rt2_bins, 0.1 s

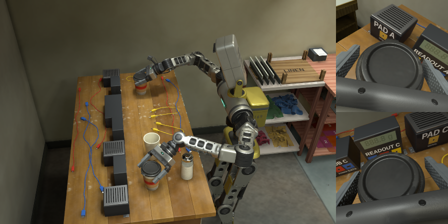R 556 -348 1201, 88 -9 -47, -11 -99 0, 110. L 572 431 1202, 77 43 -47, 49 -87 0, 108. Base. Camera 643 1544 2411, -11 -78 -61, -99 14 0

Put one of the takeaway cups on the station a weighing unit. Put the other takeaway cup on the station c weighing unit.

0 128 128 128 128 128 128 0 128 128 128 128 128 128 4 128 128 128
